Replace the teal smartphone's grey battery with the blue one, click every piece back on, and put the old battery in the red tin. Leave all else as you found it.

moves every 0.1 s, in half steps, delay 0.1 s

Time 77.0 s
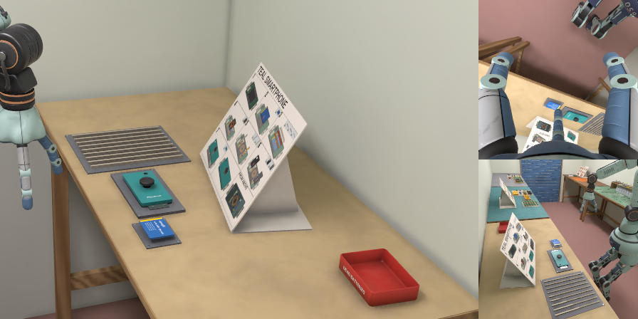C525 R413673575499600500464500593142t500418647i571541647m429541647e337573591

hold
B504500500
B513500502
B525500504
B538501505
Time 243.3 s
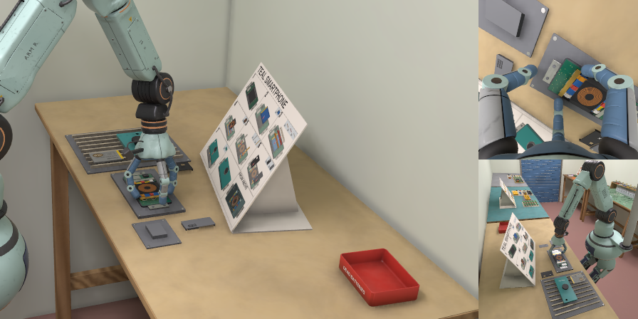C525 R468721665508598481461520590077t500455646i541526646m461523646e426589643

R536488511
R544496513500498500500
R540502513500498498500i499498500
R524508509
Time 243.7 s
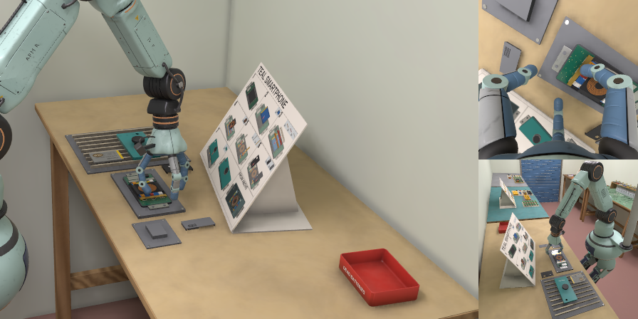C525 R476720668508598482460520589076t500455646i540523646m461523646e429591645

R508510502
R502512500
R500512500
R500514500
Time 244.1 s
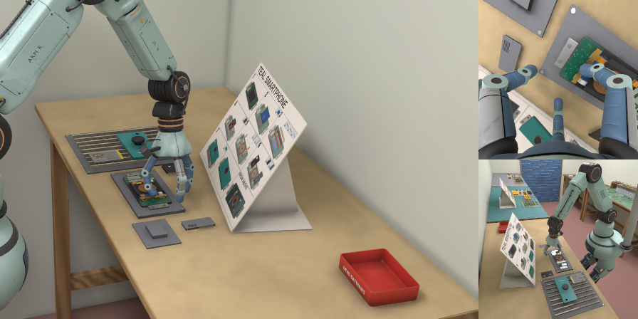C525 R477722668508598482460520589075t500455646i540522646m461523646e430592645

R500516498
Ri499502502
R502512498
R502504498i500503503
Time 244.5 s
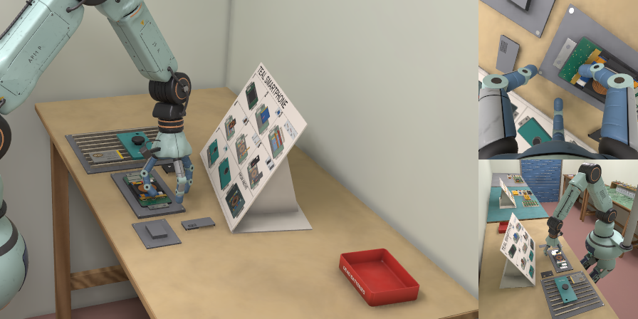C525 R477722668507598482460519590074t500455646i539521644m461523646e431593646

R502496498i500503503
R502488498i500503503
R500484500
R498488500i499500500
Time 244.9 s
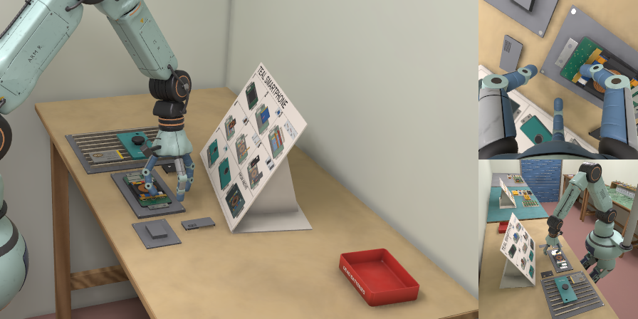C525 R477720668508598482460520589076t500455646i540524648m461523646e430592645

Ri500499499
hold
hold
R500492500i500499499
R500484504t500496500i503501499m497501500
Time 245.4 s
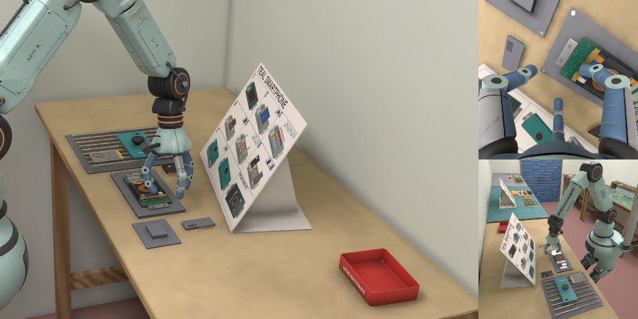C525 R477719668508598481460520589075t500455646i539523647m461523646e429591644

R501478518
R503478536
R502488562i501501500
R502498588
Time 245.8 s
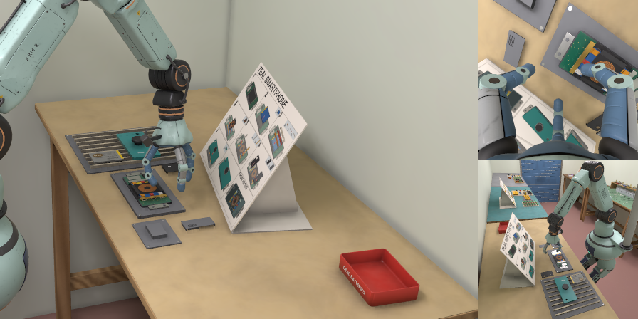C525 R477715673509598482460520589081t500451646i542524646m458524646e428591646

R503506600
R503512604
R503518600
R503520596
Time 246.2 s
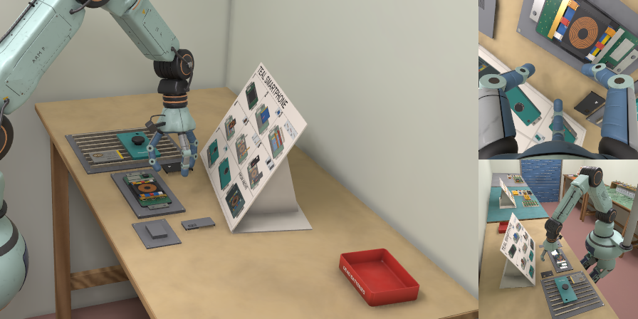C525 R478716692508598481460521589081t500451646i542525646m458524646e430597655

R502520578
R500518558
R501514534
R502510516
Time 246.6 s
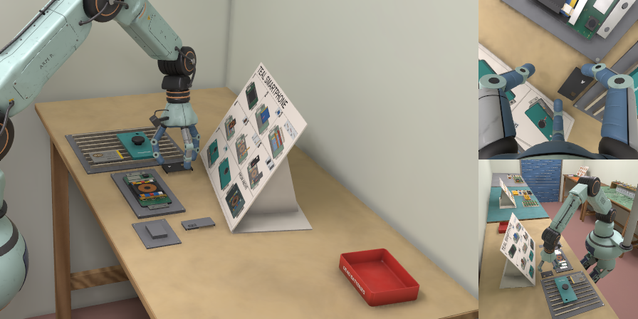C525 R479720711508598481460521589082t500451646i542525646m458524646e432608667

R500506508
hold
hold
hold
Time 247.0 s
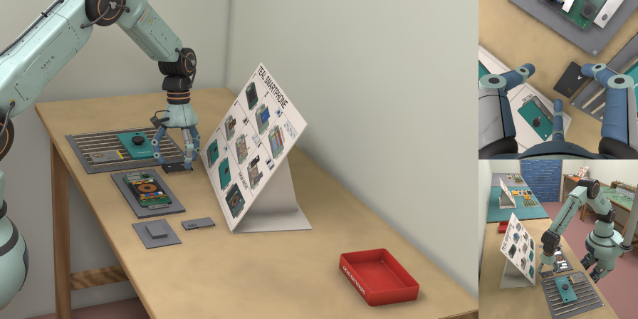C525 R479721712509598481460521589082t500451646i542525646m458524646e432609668

R502510498500500502500
R502518496
R502518498
R500510500t500506500i495497500m505497500
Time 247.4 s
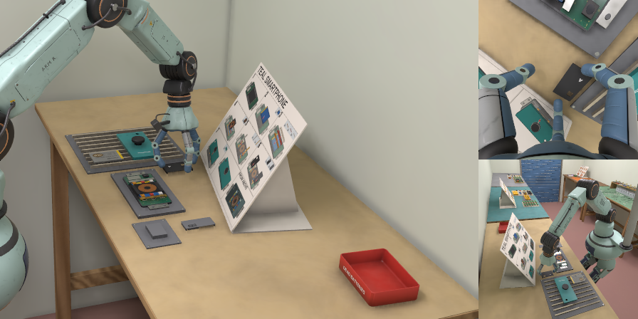C525 R479724712508598481460520589082t500451646i542525646m458524646e433610668

R498504500t500512500i490494500m511494500
R498502502t500512500i490494500
Rt500501500i498499500m502499500
Rt500500499i493498499m506498499
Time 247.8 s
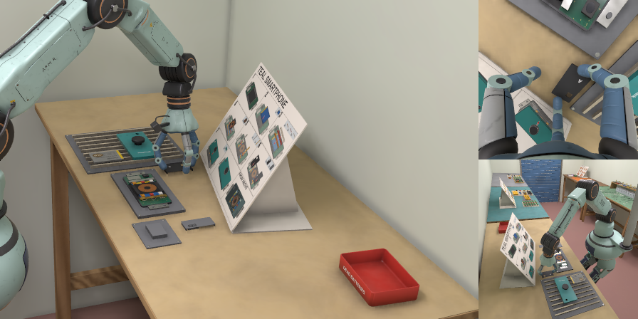C525 R479725712508598481460520589066t500462646i538520647m463520647e433611668

Rt500503499i489495498m511496498
R500500502t500507499i486494497m513494497
Rt500506499
R498500502t500503499
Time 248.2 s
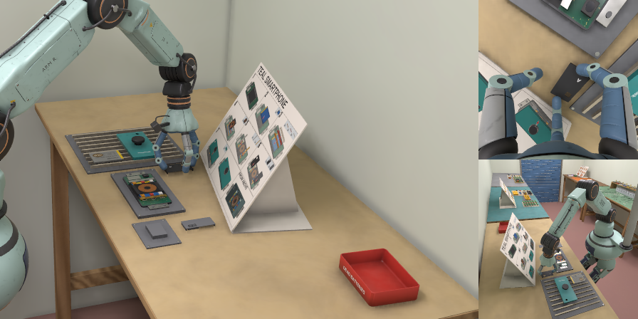C525 R479725712508598481460520589063t500465645i538518647m462517647e433611669

hold
hold
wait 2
R500494500
R498484498
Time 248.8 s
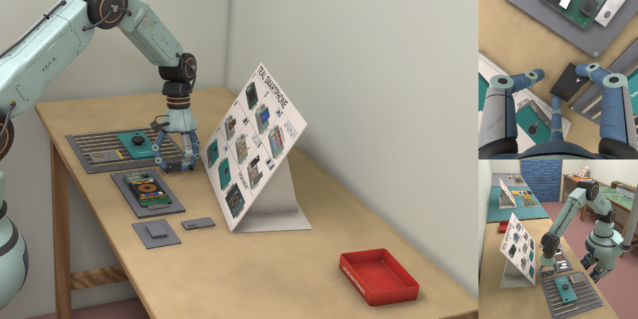C525 R479724712508598481460520589061t500467645i538517647m462517647e433611668

R488474488
R477468475
R459472457
R446480440
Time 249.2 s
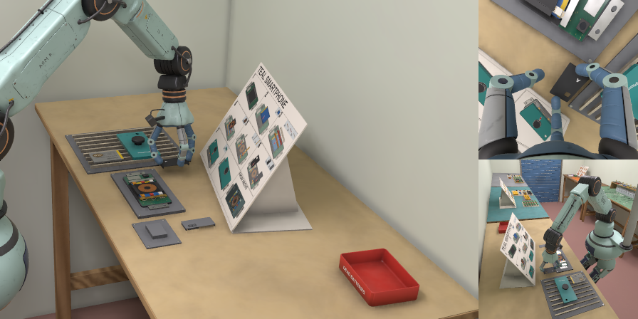C525 R473719707508598482460520589061t500467645i538517647m462517647e429603663

R438490434
R440498434
R448504443
R459508455
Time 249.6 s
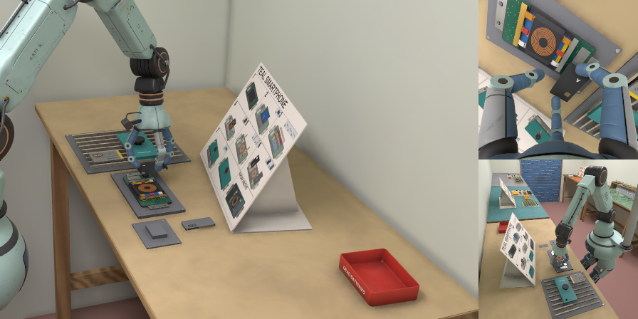C525 R460718693508598482460520589061t500467645i538517647m462517647e422593655

R475510473498498500500
R486512486
R494508494500500500500
hold
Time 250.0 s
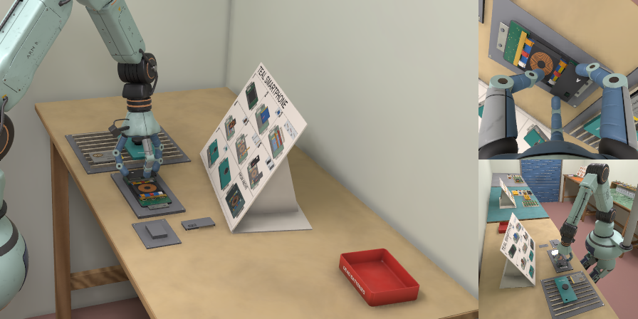C525 R456720689509598481459521589061t500467645i538517647m462517647e421592654

hold
hold
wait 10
R500504502
R500508504500500502500
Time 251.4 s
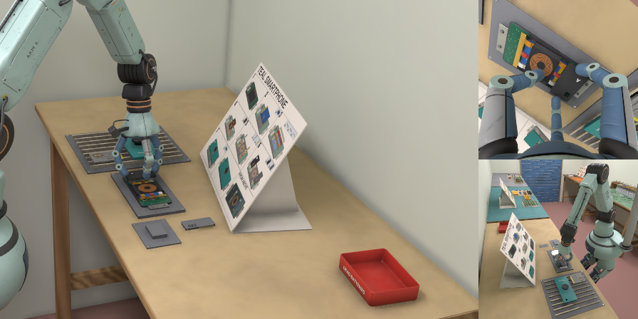C525 R456720689509598482459520589061t500467645i538517647m462517647e421592654

R500510502
R500508500
R500506500
R500506500
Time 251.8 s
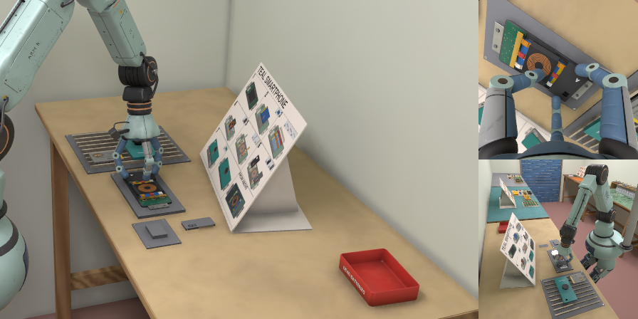C525 R456722689508598482459520589060t500467645i537517646m463516646e422593655

R500508500
R500512498
R502516498
R502520498
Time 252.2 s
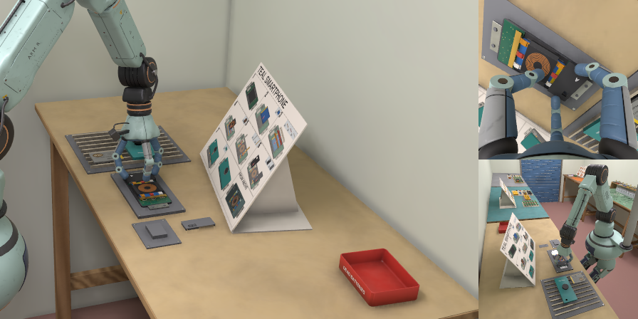C525 R456722690508598482459519589059t500467645i537516646m463515645e422593656

Ri487499498
Rm510498499
R500508494t500496501i491502500m506501500
R500500492t500489502i498507502m498505502
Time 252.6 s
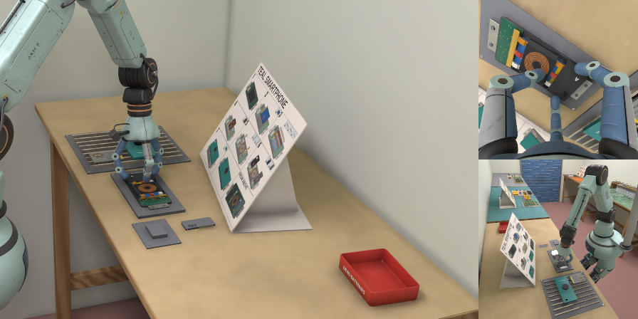C525 R456722690508598483459519589059t500467645i539514645m464514645e423593656

R502500494t500485502i504509502m493508502
Rt500488501i506508501m493508502
Ri507509500m492509501
Ri508509500m491510501
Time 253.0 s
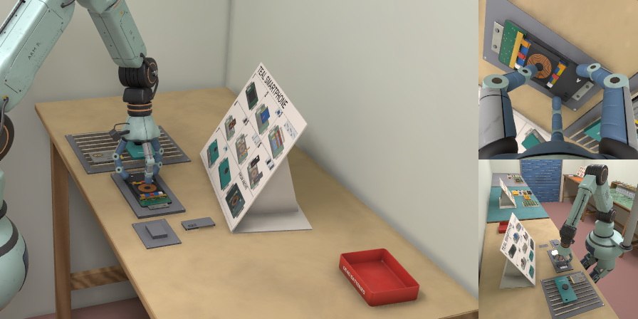C525 R457722689508598482459520589072t500452647i538519646m463518645e422593655

Ri509510500m489511501
Ri510510501m488512502
Ri511511501m487513501
Ri512511501m486513501
Ri513512501m484514501
Ri514512501m483515501
Ri515513501m482515501
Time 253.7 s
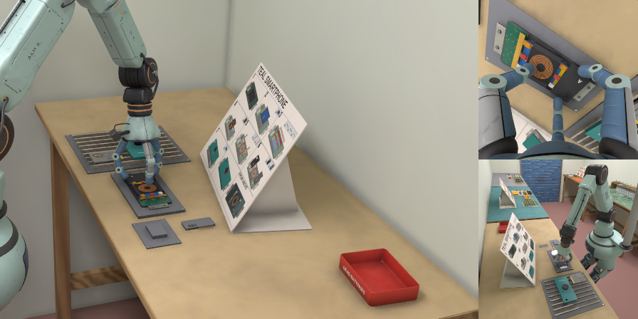C525 R457722688508598481459521589074t500451647i538522646m463521646e422593655

Ri516513501m481516501
R498498506i517514500m479517500
R498492506i519514500m478517500
R512488512i520514499m477517499
R532488515i510505499m489507499
R546494513500500500500i493494500m508492500
